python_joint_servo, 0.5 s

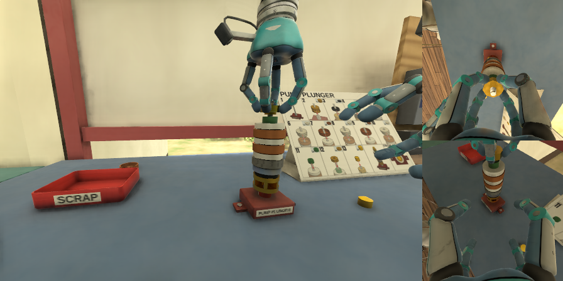R joints 75 93 -67 133 -64 33 -67, 398 -186 151, 27 72 -64, 51 -67 -54, 96, tips 0 -55 123, 55 0 123, 0 55 123, -55 0 123. L joints 128 20 -98 69 -50 82 133, 447 -50 195, 0 1 -100, 42 91 1, 27, tips 0 18 122, 17 0 122, 0 -22 123, -25 0 122. Torso joints 331. Base. Head 8 10. Camera 170 14 179, 98 14 -17, 14 -99 0
right.servo_j([1.313, 1.627, -1.177, 2.327, -1.123, 0.580, -1.175])
right.gripper.move(0.096)
right.move_thumb(0.000, -0.055, 0.123)
right.move_index(0.055, 0.000, 0.123)
right.move_middle(0.000, 0.055, 0.123)
right.move_ring(-0.055, 0.000, 0.123)
left.servo_j([2.236, 0.344, -1.703, 1.204, -0.877, 1.427, 2.313])
left.gripper.move(0.027)
left.move_thumb(0.000, 0.018, 0.122)
left.move_index(0.017, 0.000, 0.122)
left.move_middle(0.000, -0.022, 0.123)
left.move_ring(-0.025, 0.000, 0.122)
torso.move(0.331)
base.move(0.000, 0.000, 0.000)
head.move(0.140, 0.167)

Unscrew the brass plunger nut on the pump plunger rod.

right.servo_j([1.312, 1.627, -1.177, 2.326, -1.122, 0.580, -1.177])
right.move_thumb(0.000, -0.054, 0.123)
left.servo_j([2.266, 0.334, -1.747, 1.195, -0.833, 1.396, 2.591])
left.gripper.move(0.034)
left.move_thumb(0.000, 0.022, 0.122)
left.move_index(0.021, 0.000, 0.123)
left.move_middle(0.000, -0.026, 0.123)
left.move_ring(-0.029, 0.000, 0.123)
